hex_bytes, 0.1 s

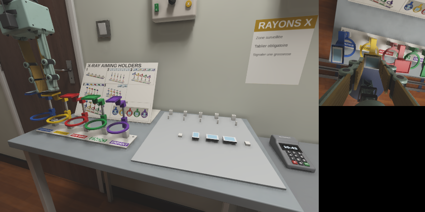R -395 82 505, 11 99 -6, 97 -12 -22, 39. Camera 284, 0 31 95, 100 1 0

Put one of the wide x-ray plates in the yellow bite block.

800800800800800800D49
